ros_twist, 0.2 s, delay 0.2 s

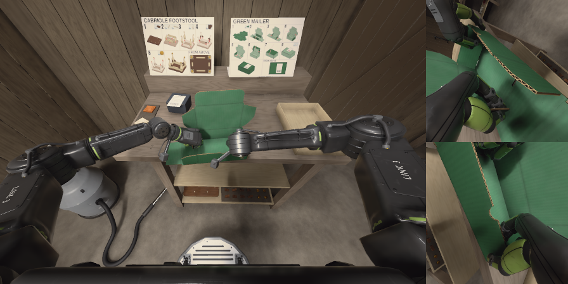R 473 -120 900, 8 -47 -88, 91 39 -13, 16, tips 16 32 124, 24 63 125, 6 62 125, -10 40 64, -21 40 57. L 541 84 878, 44 -2 -90, 4 100 0, 0, tips 13 -33 124, 22 -43 123, 6 -47 122, -10 -44 55, -22 -42 51. Base. Head 0 49. Camera 99 0 1409, 66 0 -75, 0 -100 0

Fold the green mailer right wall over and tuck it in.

right_twist: {linear: {x: -0.002, y: -0.020, z: -0.003}, angular: {x: -0.04, y: 0.00, z: -0.07}}
right_gripper: {position: 0.015}
right_thumb: {thumb_x: 0.000, thumb_y: 0.000, thumb_z: 0.000}
right_index: {index_x: 0.000, index_y: 0.000, index_z: 0.000}
right_middle: {middle_x: 0.000, middle_y: 0.000, middle_z: 0.000}
right_ring: {ring_x: 0.000, ring_y: 0.000, ring_z: 0.000}
right_little: {little_x: 0.000, little_y: 0.000, little_z: 0.000}
left_twist: {linear: {x: 0.000, y: 0.000, z: 0.000}, angular: {x: 0.00, y: 0.00, z: 0.00}}
left_gripper: {position: 0.000}
left_thumb: {thumb_x: 0.000, thumb_y: 0.000, thumb_z: 0.000}
left_index: {index_x: 0.000, index_y: 0.000, index_z: 0.000}
left_middle: {middle_x: 0.000, middle_y: 0.000, middle_z: 0.000}
left_ring: {ring_x: 0.000, ring_y: 0.000, ring_z: 0.000}
left_little: {little_x: 0.000, little_y: 0.000, little_z: 0.000}
cmd_vel: {linear: {x: 0.000, y: 0.000}, angular: {z: 0.00}}
head: {pan: 0.00, tilt: 0.00}
